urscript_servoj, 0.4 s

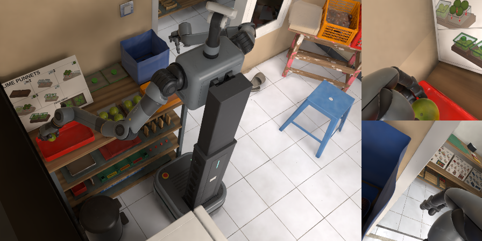R joints 35 56 -63 105 25 -67 83, 574 -206 138, -9 3 -100, 96 -28 -9, 96, tips 17 -13 122, 29 104 124, 6 107 125, -13 40 67. L joints -6 43 8 70 12 -53 63, 407 705 65, 1 -1 -100, -36 -93 1, 41, tips 16 -17 124, 26 -74 125, 6 -73 125, -14 -42 57. Torso joints 862. Base. Camera -754 814 1726, 43 -37 -82, -57 -82 7
servoj([0.6169, 0.9710, -1.1042, 1.8359, 0.4334, -1.1740, 1.4450]) # right
rq_move(0) # right
set_thumb([0.017, -0.013, 0.122]) # right
set_index([0.029, 0.104, 0.124]) # right
set_middle([0.006, 0.107, 0.125]) # right
set_ring([-0.013, 0.040, 0.067]) # right
servoj([-0.1059, 0.7514, 0.1386, 1.2186, 0.2178, -0.9215, 1.0944]) # left
rq_move(147) # left
set_thumb([0.016, -0.017, 0.124]) # left
set_index([0.026, -0.074, 0.125]) # left
set_middle([0.006, -0.073, 0.125]) # left
set_ring([-0.014, -0.042, 0.057]) # left
set_torso([0.862])
set_base([0.000, 0.000, 0.0000])

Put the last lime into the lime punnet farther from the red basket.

servoj([0.6175, 0.9700, -1.1045, 1.8347, 0.4333, -1.1739, 1.4448]) # right
set_thumb([0.017, -0.012, 0.122]) # right
set_index([0.029, 0.106, 0.124]) # right
set_middle([0.006, 0.106, 0.125]) # right
servoj([-0.3039, 0.7280, 0.1668, 1.6517, 0.2379, -1.1412, 1.1057]) # left
rq_move(186) # left
set_thumb([0.017, -0.031, 0.122]) # left
set_index([0.025, -0.068, 0.124]) # left
set_middle([0.006, -0.067, 0.123]) # left
set_ring([-0.013, -0.042, 0.057]) # left
set_base([0.000, 0.000, -0.0003])
